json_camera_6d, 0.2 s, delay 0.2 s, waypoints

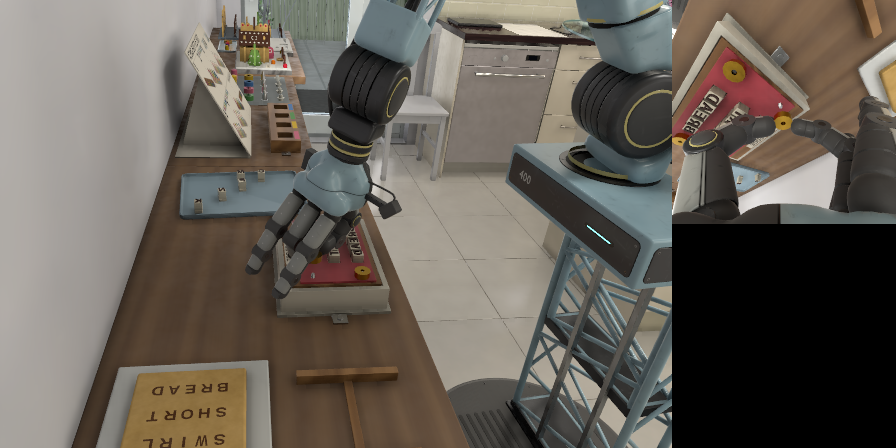R -34 47 833, -28 82 51, -61 26 -75, 18, tips 0 -23 158, 30 105 172, 0 19 160, -30 98 176. Base. Camera 545, 7 -87 -48
{"arm": {"position": [-0.034, 0.047, 0.833], "rotation": [0.742, 0.519, -0.425, -0.610, 0.258, -0.749], "gripper": 0.018, "thumb": [0.000, -0.023, 0.158], "index": [0.030, 0.105, 0.172], "middle": [0.000, 0.019, 0.160], "ring": [-0.030, 0.098, 0.176]}, "base": [0.000, 0.000, 0.000]}

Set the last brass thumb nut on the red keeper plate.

{"arm": {"position": [-0.035, 0.062, 0.841], "rotation": [0.747, 0.513, -0.423, -0.607, 0.266, -0.749], "gripper": 0.003, "thumb": [0.000, -0.019, 0.156], "index": [0.030, 0.105, 0.172], "middle": [0.000, 0.013, 0.158], "ring": [-0.030, 0.098, 0.176]}, "base": [0.000, 0.000, 0.000]}
